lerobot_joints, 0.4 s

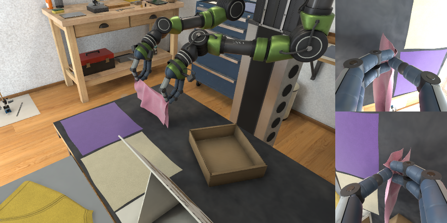R joints 8 -22 108 36 -35 136, 452 -215 135, 32 9 -94, -91 -25 -33, 0, tips 0 -6 142, 12 7 144, -12 7 144. L joints -50 -9 98 -55 -61 -108, 427 -8 135, 33 4 -94, 94 10 33, 0, tips 0 4 141, 12 -4 144, -12 -6 144. Torso joints 820. Base. Camera 826 645 617, -43 -70 -58, -86 51 1
{"right_j1.pos": 7.7, "right_j2.pos": -21.6, "right_j3.pos": 108.3, "right_j4.pos": 36.3, "right_j5.pos": -34.9, "right_j6.pos": 136.5, "right_grip.pos": 0, "right_thumb_x.pos": 0.0, "right_thumb_y.pos": -6.2, "right_thumb_z.pos": 141.9, "right_index_x.pos": 11.5, "right_index_y.pos": 7.0, "right_index_z.pos": 144.1, "right_middle_x.pos": -11.5, "right_middle_y.pos": 6.9, "right_middle_z.pos": 143.8, "left_j1.pos": -49.9, "left_j2.pos": -9.0, "left_j3.pos": 98.0, "left_j4.pos": -55.0, "left_j5.pos": -61.1, "left_j6.pos": -108.1, "left_grip.pos": 0, "left_thumb_x.pos": 0.0, "left_thumb_y.pos": 4.0, "left_thumb_z.pos": 141.3, "left_index_x.pos": 11.5, "left_index_y.pos": -4.4, "left_index_z.pos": 144.0, "left_middle_x.pos": -11.5, "left_middle_y.pos": -5.8, "left_middle_z.pos": 144.4, "t1.pos": 820.4, "forward.pos": 0.0, "left.pos": 0.0, "turn_left.pos": 0.0}

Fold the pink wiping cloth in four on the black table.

{"right_j1.pos": 7.2, "right_j2.pos": -18.6, "right_j3.pos": 106.5, "right_j4.pos": 40.4, "right_j5.pos": -32.5, "right_j6.pos": 133.9, "right_grip.pos": 0, "right_thumb_x.pos": 0.0, "right_thumb_y.pos": 15.0, "right_thumb_z.pos": 128.4, "right_index_x.pos": 11.5, "right_index_y.pos": -9.1, "right_index_z.pos": 135.2, "right_middle_x.pos": -11.5, "right_middle_y.pos": -10.5, "right_middle_z.pos": 135.0, "left_j1.pos": -47.1, "left_j2.pos": -7.4, "left_j3.pos": 96.9, "left_j4.pos": -58.9, "left_j5.pos": -57.7, "left_j6.pos": -107.8, "left_grip.pos": 0, "left_thumb_x.pos": 0.0, "left_thumb_y.pos": -15.5, "left_thumb_z.pos": 128.7, "left_index_x.pos": 11.5, "left_index_y.pos": 11.8, "left_index_z.pos": 135.1, "left_middle_x.pos": -11.5, "left_middle_y.pos": 11.6, "left_middle_z.pos": 135.1, "t1.pos": 820.4, "forward.pos": 0.2, "left.pos": -0.1, "turn_left.pos": 0.0}
